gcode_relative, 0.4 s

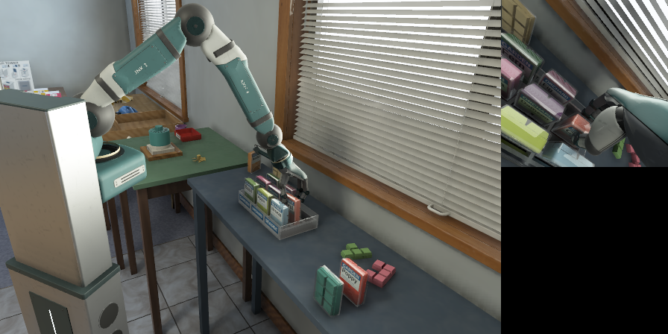R 399 -434 94, -17 3 -98, 71 -68 -15, 19, tips 16 30 123, 21 63 124, 5 66 124. Base. Camera -582 -727 643, 84 37 -39, 41 -91 2

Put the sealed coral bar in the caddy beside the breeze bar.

G91 G1 X0.5 Y-1.0 Z-6.5 A0.0 B0.0 C0.0 S23.7
M100 (thumb) -1.0 -25.2 8.4
M100 (index) 0.9 20.2 6.3
M100 (middle) -0.1 11.8 3.2
